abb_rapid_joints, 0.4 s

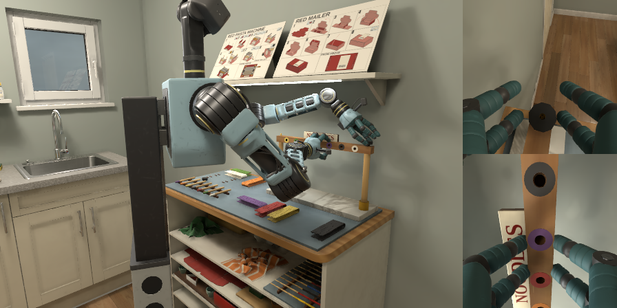R joints 42 -3 -66 75 -46 -34 -100, 600 184 1146, 86 50 1, 1 0 -100, 21, tips 19 -18 131, 19 19 131, -19 19 131, -19 -18 131. L joints 72 17 -52 59 75 -62 66, 698 30 1189, 45 -60 -66, -80 -60 -1, 40, tips 19 28 131, 19 -28 131, -19 -27 131, -19 27 130. Torso joints 841. Base. Camera -85 -911 1368, 25 95 -20, 96 -26 -2
T_ROB_R: MoveAbsJ [41.6,-3.5,-65.7,75.0,-46.0,-34.4,-100.3], vmax, fine, tool0;
T_ROB_R: g_MoveTo 20.7;
T_ROB_R: Set_thumb [18.6,-17.9,130.8];
T_ROB_R: Set_index [18.6,19.1,130.7];
T_ROB_R: Set_middle [-18.6,19.0,130.7];
T_ROB_R: Set_ring [-18.6,-17.9,130.6];
T_ROB_L: MoveAbsJ [71.8,16.9,-51.7,59.2,75.2,-61.6,65.8], vmax, fine, tool0;
T_ROB_L: g_MoveTo 39.8;
T_ROB_L: Set_thumb [18.6,28.4,130.7];
T_ROB_L: Set_index [18.6,-27.6,130.8];
T_ROB_L: Set_middle [-18.6,-26.5,130.8];
T_ROB_L: Set_ring [-18.6,27.5,130.2];
Set_torso [840.9];
Set_base [0.0,0.0,0.0];

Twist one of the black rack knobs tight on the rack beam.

T_ROB_R: MoveAbsJ [41.6,-3.6,-65.8,74.3,-46.1,-34.0,-100.0], vmax, fine, tool0;
T_ROB_R: g_MoveTo 6.0;
T_ROB_R: Set_thumb [18.6,12.3,115.6];
T_ROB_R: Set_index [18.6,-25.7,98.8];
T_ROB_R: Set_middle [-18.6,-26.0,98.7];
T_ROB_R: Set_ring [-18.6,28.2,90.8];
T_ROB_L: MoveAbsJ [71.5,8.6,-61.0,70.8,23.1,-76.6,143.3], vmax, fine, tool0;
T_ROB_L: g_MoveTo 38.2;
T_ROB_L: Set_thumb [18.6,27.0,130.7];
T_ROB_L: Set_index [18.6,-24.6,130.8];
T_ROB_L: Set_middle [-18.6,-25.9,130.4];
T_ROB_L: Set_ring [-18.6,26.2,131.1];
